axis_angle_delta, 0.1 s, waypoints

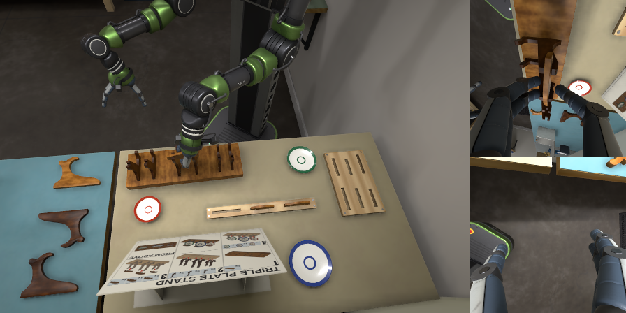R 487 -283 939, 33 -1 -94, 64 -73 23, 126, tips 0 -75 146, 12 74 147, -12 74 147. L 585 93 1032, 7 -33 -94, 80 59 -14, 22, tips 0 20 146, 12 -19 146, -12 -19 147. Base. Camera 836 407 1759, -41 -21 -89, -52 86 4

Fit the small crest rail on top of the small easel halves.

right position: 0.0 0.1 0.0; rotation: -0.40 -0.91 0.04 0.1
left position: 0.0 0.0 1.0; rotation: 0.52 -0.27 -0.81 0.6; gripper: 2.1; thumb: 0.0 -0.1 -0.1; index: 0.0 0.0 0.0; middle: 0.0 0.0 0.0
base: 0.0 0.0 0.0
